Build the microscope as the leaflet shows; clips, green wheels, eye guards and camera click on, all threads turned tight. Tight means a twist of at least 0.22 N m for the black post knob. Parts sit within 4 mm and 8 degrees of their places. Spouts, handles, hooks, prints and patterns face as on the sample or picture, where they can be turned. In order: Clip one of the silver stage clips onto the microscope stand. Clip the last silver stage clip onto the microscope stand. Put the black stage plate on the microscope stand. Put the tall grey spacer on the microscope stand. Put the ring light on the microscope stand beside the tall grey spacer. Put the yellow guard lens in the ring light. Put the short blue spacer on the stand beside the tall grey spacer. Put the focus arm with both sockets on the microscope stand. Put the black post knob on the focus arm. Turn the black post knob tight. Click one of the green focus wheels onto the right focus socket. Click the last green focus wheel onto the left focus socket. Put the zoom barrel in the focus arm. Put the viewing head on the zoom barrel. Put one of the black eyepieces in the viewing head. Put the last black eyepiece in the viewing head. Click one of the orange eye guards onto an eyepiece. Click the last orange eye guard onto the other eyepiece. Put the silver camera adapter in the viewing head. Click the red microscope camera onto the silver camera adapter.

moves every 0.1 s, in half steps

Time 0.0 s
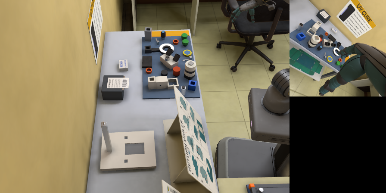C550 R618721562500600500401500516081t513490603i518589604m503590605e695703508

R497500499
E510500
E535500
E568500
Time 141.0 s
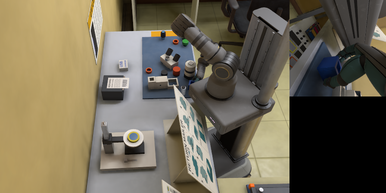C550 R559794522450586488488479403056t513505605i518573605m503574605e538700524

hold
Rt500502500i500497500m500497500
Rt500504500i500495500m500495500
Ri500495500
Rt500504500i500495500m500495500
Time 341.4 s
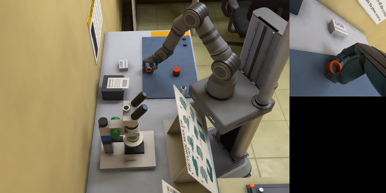C550 R499798554500600500423500563029t513518604i518559605m503559605e550682518

R498482501
R495464497
R478444488504496505500
R457436473509490508500
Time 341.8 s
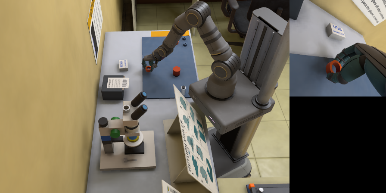C550 R498793554499600500422499563029t513518604i518559605m503559605e552679516

R436428458514486513500
R426424444515482516500
R422420433516482520500
R425416428516482520500
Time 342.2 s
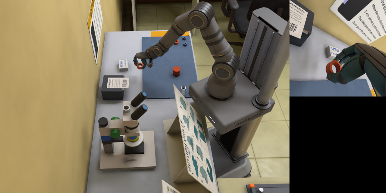C550 R485779545489599509417486554029t513518604i518559605m503559605e554674506

R430416422516482520500
R433414419514482519500
R439416418514482519500
R444414414514484519500
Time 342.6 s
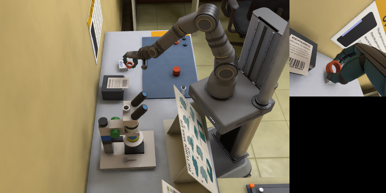C550 R474766533477596515415473544029t513518604i518559605m503559605e558670496

R453414409512484519500
R459414408512484519500
R467416406510484520500
R472414402509486518500
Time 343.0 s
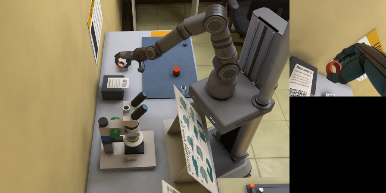C550 R464748515463591520415458532029t513518604i518559605m503559605e565667490

R479414400507486517500
R487414398507486517500
R495418397507486517500
R504418397504488515500
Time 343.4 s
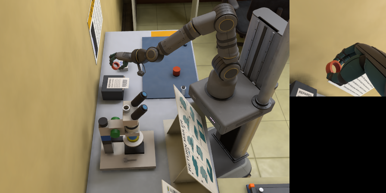C550 R461733497451585520418448522029t513518604i518559605m503559605e573665489

R510420397502488514500
R518420397502488514500
R527422399501488512500
R535426398501488510500
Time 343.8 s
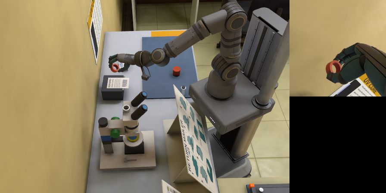C550 R464720480444581518421441516029t513518604i518559605m503559605e581664489

R543430398498486509500
R552434400497486505500
R563440401497486503500
R570446405496486501500
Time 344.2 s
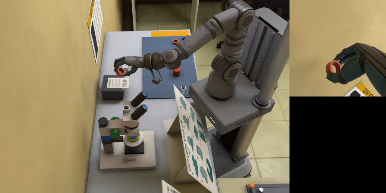C550 R473706460438578512423437510029t513518604i518559605m503559605e588664492

R577452407496484499500
R583460412497484497500
R587476419496482493500
R587496427495482491500
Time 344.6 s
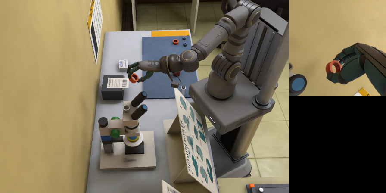C550 R486699445438578505422438504029t513518604i518559605m503559605e595665495

R576520445497484490500
R557536461498488492500
R527538478498492494500
R504532491499496496500
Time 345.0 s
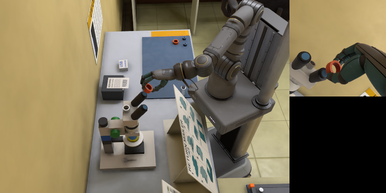C550 R500703434442582498419442498029t513518604i518559605m503559605e598665498

R491520498
hold
hold
hold
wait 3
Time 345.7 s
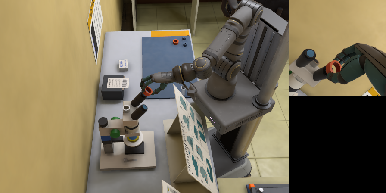C550 R499706434443582497418443497029t513518604i518559605m503559605e597665497

hold
R496500501
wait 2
Rt502517496i499489497m501493498
hold
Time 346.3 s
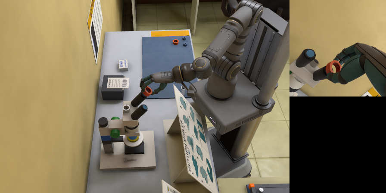C550 R499706434443582497418443497029t513518604i518559605m503559605e597665497

R497500503498498499500
R495502506494496493500
R492504509489492491500
R490506507487490489500
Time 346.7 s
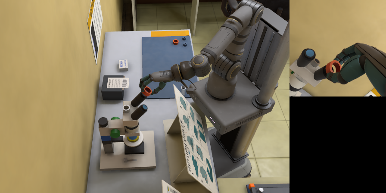C550 R499706435445584493416445497029t513518604i518559605m504559605e597665498

R490508507489492491500
R491508505
R494508500498498499500
R496506495
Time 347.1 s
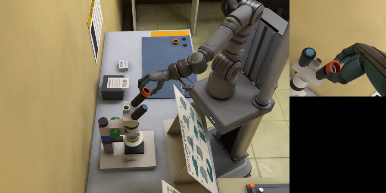C550 R498708435449585487414448497029t513518604i518559605m504559605e598665499

R500506494502502501500
R500504494508506506500
R499504496511508509500
R499504496513510511500
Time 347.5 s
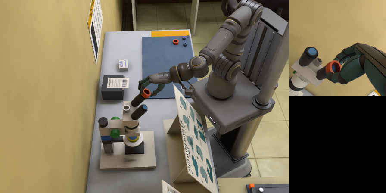C550 R498709434445583493416445497029t513518604i518559605m504559605e597665497

R496504499510508507500
R494504500507506504500
R492504502
hold
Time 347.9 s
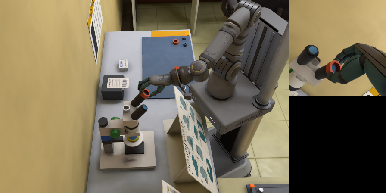C550 R497709434443582499418443497029t513518604i518559605m504559605e595665495

hold
hold
R496504501t501520495i499487497
R494508500t502524493i499484496m500491498
R492510500t502525492i499484495m500491497
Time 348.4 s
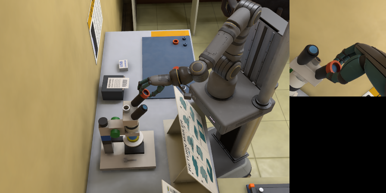C550 R497710434443582498418443497028t513518604i518559605m503559605e595665495

R490512501
R487516499m501491497
R485518500
R485518500
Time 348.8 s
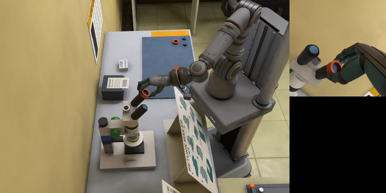C550 R496710434442582498418442498028t513519604i517558605m503559605e594664495

hold
hold
R485520500t503528490i500481494m500490497
R483524499t503532488i500479493m500488496
Rt503533487i499478492
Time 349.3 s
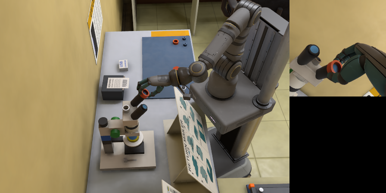C550 R496710434442582498418442498027t513519604i518558605m503559605e593664494

hold
hold
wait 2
R490516501
R494510502
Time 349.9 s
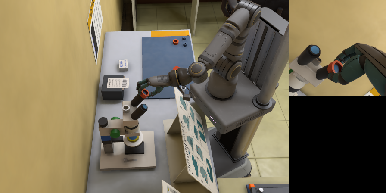C550 R496711434442581498419442498027t511519604i516558605m502560605e593664494

R496504501
R498500501t504525492i501483495m501491498
R498500501t501509498i500494499m500497499
Rt500499500i500501500m500501500
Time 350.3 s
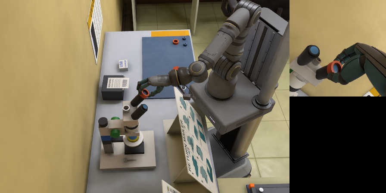C550 R496710434443582499418443497028t511518604i517558605m502560605e594665495

Ri499501500
Rt500499500i499502500m500502500
Rt500499500i499502500m500502500
Rt500494500i500506500m500506500
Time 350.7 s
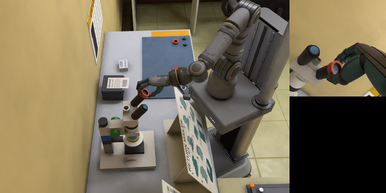C550 R496710434443582499418443497034t511516604i516561605m502562605e594665495

Rt501491500i501510500m501508500
Rt501493500i502507500m501506500
Rt501497500i502503500m501502500
Rt501500500i501500500
Rt501501500
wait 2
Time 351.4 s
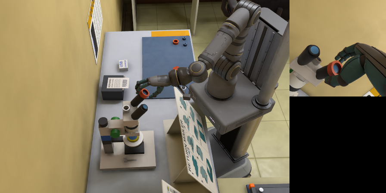C550 R496710434443582499418443497047t513510604i518569605m503568605e594664495

R509484502
R516470506
R512458521499502498500
R497464540499504496500
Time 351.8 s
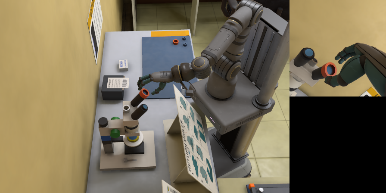C550 R498705436443582499418443498047t513510604i518569605m503568605e597665497

R470484563500508494500
R447510578499512490500t500498500i500502500m500503500
R428532589501514487500
R421546594499514488500
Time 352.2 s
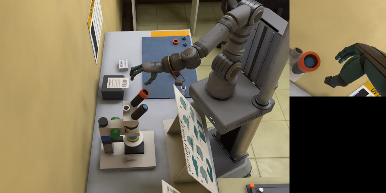C550 R489707450449586502414449504050t513509604i518570605m503571605e597665498

R423550601499514490500
R431550607499514490500
R441546613499512490500
R448544617499512490500
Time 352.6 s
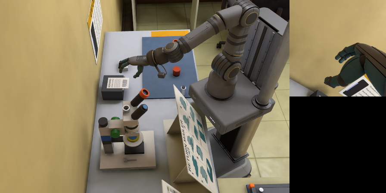C550 R477716469455589505412454511050t513508604i518571605m503571605e592664495

R458544620499512490500
R465544623499512490500
R476544626500512492500
R484546625498510492500
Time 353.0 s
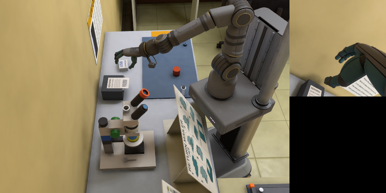C550 R472724492460592508410460518050t513508604i518571605m503571605e588664494

R495546626498510492500
R503546626497510490500
R511546626499512490500
R521548623499512490500
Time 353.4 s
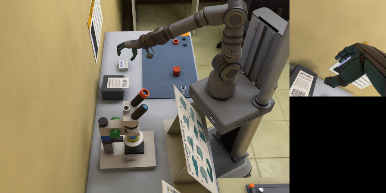C550 R473733515466594509409465524050t513508604i518571605m503571605e583664494

R529548621498512492500
R536550619498510492500
R544550616498510492500
R551550612498510492500
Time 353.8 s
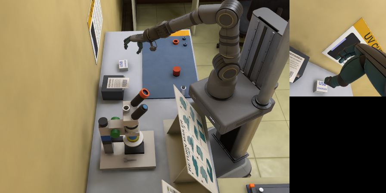C550 R479741533471595509409470530050t513508604i518571605m503571605e577664494

R558552608497512490500
R563552605497512490500e466508520
R569554601497512490500
R574554597497512490500
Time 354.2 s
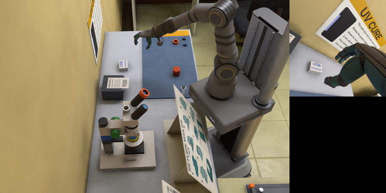C550 R492752555478597509410476537050t513508604i518571605m503571605e571666497

R577556592495512491500
R579556592495514491500
R577556594495514489500
R576554597497514488500
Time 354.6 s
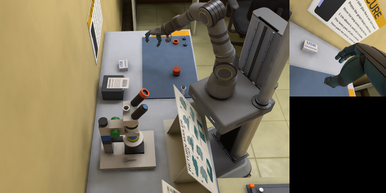C550 R505761570483598508412482545050t513508604i518571605m503571605e563669503

R572554598495512489500
R571554600495512491500
R569554601495512491500
R569552601495512491500
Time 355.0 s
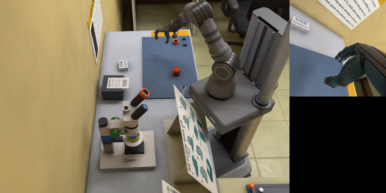C550 R520772590491599505415489552050t513508604i518571605m503571605e554677514

R569552601495514491500
R571552600495514491500
R569552597495512491500
R569548588495512491500
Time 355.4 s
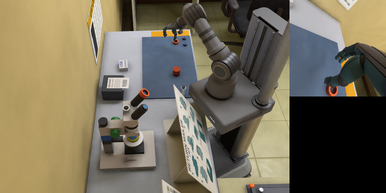C550 R533781608496600501419496559050t513508604i518571605m503571605e551689529

R561544574496510493500
R550540556498508494500
R530536533
R513530515
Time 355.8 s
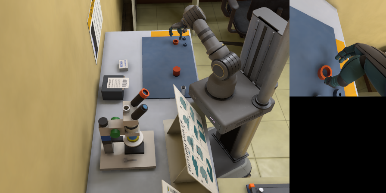C550 R541789618500600500422500562050t513508604i518571605m503571605e552699538

R501518502500502500500
R499508498
hold
hold
hold
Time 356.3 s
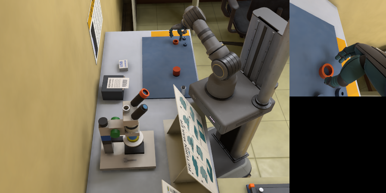C550 R541791618499600499422500563050t513508604i518571605m503571605e553701539

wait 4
R499498496
hold
hold
hold
R500518500502500499500
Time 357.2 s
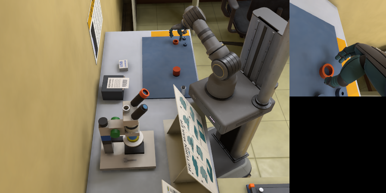C550 R541791617500600499422500563050t513508604i518571605m503571605e553700539

R499534498
R499542498
R498534499
R498520499
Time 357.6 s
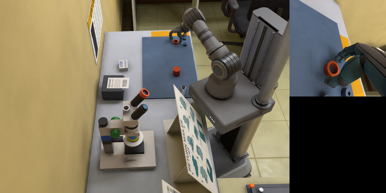C550 R541797617500600500422500563050t513508604i518571605m503571605e553704541

hold
hold
R499500498t500504500i500497500m500497500
Rt500506500i500495500m500495500
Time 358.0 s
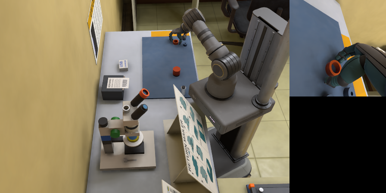C550 R541798617500600500422500563048t513509604i518569605m503570605e553704541

Ri500495500
Rt500505500i500495500m500495500
Rt500504500i500495500m500495500
Rt500504500i500495500m500495500
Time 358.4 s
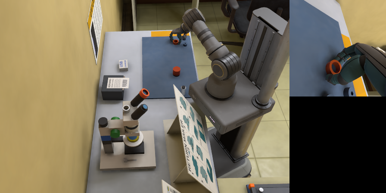C550 R541798617500600500422500563036t513515604i518563605m503564605e553704541

Rt500503500i500495500m500495500
Rt500504500i500495500m500495500
Rt500499500i500501500m500495500
Ri500501500m500495500
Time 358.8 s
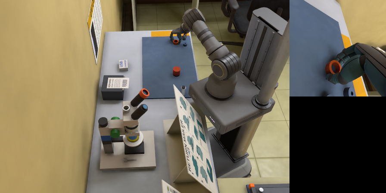C550 R541798617500600500422500563032t513515605i518561605m503559605e553704541

Rt500504500i500497500m501500500
Rt501512498i500492499m500499499
Ri500493499
Rt500509498i500495499
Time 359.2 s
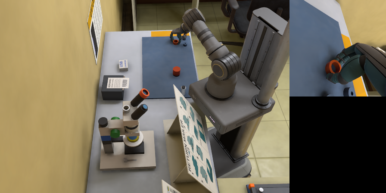C550 R541798617500600500422500563030t513517604i518560606m503559605e553704541

Rt500509498i500494498m500497499
Rt501511498i500492498
hold
Rt501512498i499491498m500496499
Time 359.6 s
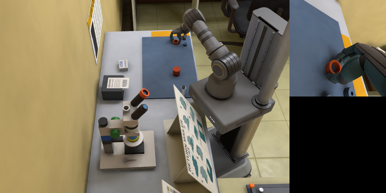C550 R541798617500600500422500563030t513517604i518560605m503559605e553704541

Rt501513498
Re513490502
Re534480511
Rt501514497m501496499e550474515
